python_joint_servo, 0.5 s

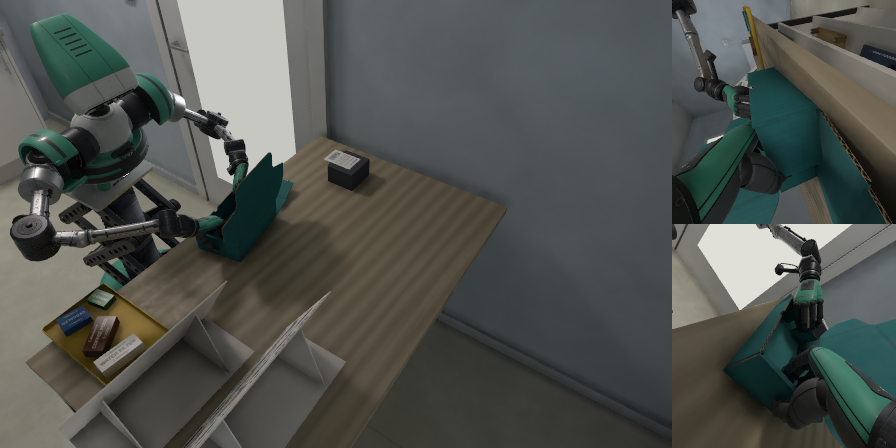R joints 94 54 -88 97 114 -47 -67, 561 -107 866, 31 13 -94, -6 99 11, 24, tips 15 27 124, 21 66 126, 4 66 125, -12 62 121, -28 64 109. L joints 29 45 -27 121 55 -40 -77, 567 109 873, 88 -6 -46, 7 100 0, 0, tips 17 -44 122, 21 -56 125, 5 -55 125, -12 -49 120, -28 -53 109. Torso joints 179. Base. Camera 1356 -885 1931, -32 65 -69, 90 43 -1
right.servo_j([1.644, 0.936, -1.533, 1.696, 1.991, -0.828, -1.175])
right.gripper.move(0.024)
right.move_thumb(0.015, 0.027, 0.124)
right.move_index(0.021, 0.066, 0.126)
right.move_middle(0.004, 0.066, 0.125)
right.move_ring(-0.012, 0.062, 0.121)
right.move_little(-0.028, 0.064, 0.109)
left.servo_j([0.514, 0.792, -0.466, 2.104, 0.962, -0.699, -1.337])
left.gripper.move(0.000)
left.move_thumb(0.017, -0.044, 0.122)
left.move_index(0.021, -0.056, 0.125)
left.move_middle(0.005, -0.055, 0.125)
left.move_ring(-0.012, -0.049, 0.120)
left.move_little(-0.028, -0.053, 0.109)
torso.move(0.179)
base.move(0.000, 0.000, 0.000)

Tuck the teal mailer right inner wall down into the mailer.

right.servo_j([1.664, 0.972, -1.592, 1.779, 1.852, -0.679, -1.146])
right.gripper.move(0.026)
right.move_thumb(0.015, 0.025, 0.124)
right.move_index(0.021, 0.067, 0.126)
right.move_middle(0.004, 0.068, 0.125)
right.move_ring(-0.013, 0.063, 0.121)
right.move_little(-0.028, 0.065, 0.109)
left.servo_j([0.512, 0.787, -0.472, 2.088, 0.962, -0.696, -1.340])
left.move_thumb(0.020, -0.071, 0.107)
left.move_index(0.020, -0.034, 0.114)
left.move_middle(0.005, -0.048, 0.121)
left.move_ring(-0.012, -0.048, 0.120)
torso.move(0.178)
